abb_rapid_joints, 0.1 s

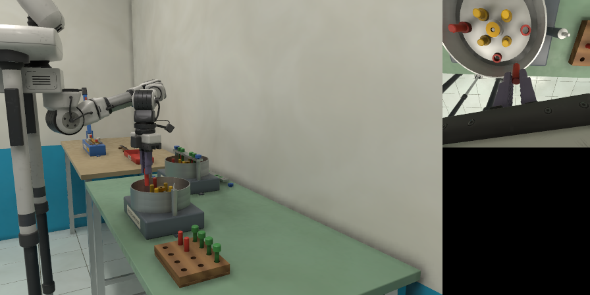R joints -23 105 83 132 75 84 47, 485 -249 1019, 0 -1 -100, 39 -92 1, 13. Torso joints 688. Base. Camera 312 -1386 1290, 35 92 -17, 94 -35 1
MoveAbsJ [-23.1,104.9,83.2,132.3,74.6,84.3,47.4], vmax, fine, tool0;
g_MoveTo 12.5;
Set_torso [687.7];
Set_base [0.0,0.0,0.0];

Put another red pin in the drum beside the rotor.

MoveAbsJ [-29.5,103.1,85.1,138.6,77.3,82.9,47.9], vmax, fine, tool0;
g_MoveTo 0.0;
Set_base [-0.1,0.0,0.0];
